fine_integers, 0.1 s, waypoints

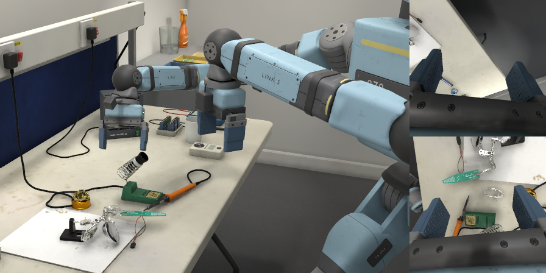R 644 -411 208, 22 38 -90, 84 -54 -2, 94. L 590 -16 359, 0 0 -100, 0 100 0, 94. Camera 1138 909 747, -46 -82 -34, -88 47 4
64357,-41103,20795,-25031,-13634,-5600,9400,58977,-1575,35926,-11,31414,6,9400

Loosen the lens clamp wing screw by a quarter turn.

66542,-39374,20864,-25788,-12609,-5606,9400,58993,-1574,35961,-23,31410,-2,9400
